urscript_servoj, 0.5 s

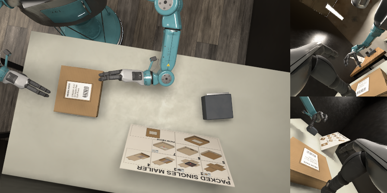R joints 62 82 -48 136 71 -22 17, 486 -186 129, 41 41 -81, 57 58 58, 96, tips 15 -12 123, 21 106 124, 4 106 125. L joints 116 40 -124 70 26 80 69, 535 120 162, -18 -81 -56, 12 55 -83, 96, tips 15 12 123, 22 -106 124, 4 -106 126. Torso joints 198. Base. Camera 723 209 1160, -7 2 -100, 29 96 0
servoj([1.0799, 1.4363, -0.8429, 2.3706, 1.2317, -0.3881, 0.2945]) # right
rq_move(0) # right
set_thumb([0.015, -0.012, 0.123]) # right
set_index([0.021, 0.106, 0.124]) # right
set_middle([0.004, 0.106, 0.125]) # right
servoj([2.0271, 0.6917, -2.1729, 1.2290, 0.4515, 1.4008, 1.2001]) # left
rq_move(0) # left
set_thumb([0.015, 0.012, 0.123]) # left
set_index([0.022, -0.106, 0.124]) # left
set_middle([0.004, -0.106, 0.126]) # left
set_torso([0.198])
set_base([0.000, 0.000, 0.0000])

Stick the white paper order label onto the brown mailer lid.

halt
